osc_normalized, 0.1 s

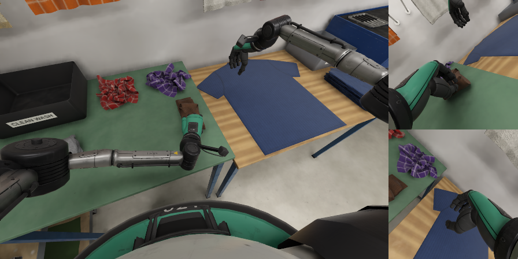R 636 -279 1024, 0 0 -100, 96 28 0, 34, tips 15 22 124, 21 72 125, 4 71 125, -12 72 121, -27 74 109. L 454 -82 898, 53 -11 -84, -82 18 -54, 0, tips 15 -41 123, 21 -57 125, 4 -55 125, -12 -51 122, -28 -53 109. Base. Head -9 54. Camera 81 -11 1423, 56 -9 -83, -15 -99 0

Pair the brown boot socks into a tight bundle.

[0.000, 0.000, 0.000, 0.000, 0.000, 0.000, 0.29, 0.000, 0.000, 0.000, 0.000, 0.000, 0.000, 0.000, 0.000, 0.000, 0.000, 0.000, 0.000, 0.000, 0.000, 0.000, 0.021, 0.003, 0.031, 0.005, 0.099, 0.058, 0.99, -0.006, 0.007, 0.000, 0.001, -0.006, 0.000, 0.000, 0.000, 0.000, 0.000, 0.000, 0.000, 0.000, 0.000, 0.000, 0.000, 0.000, 0.000, 0.000, 0.000]
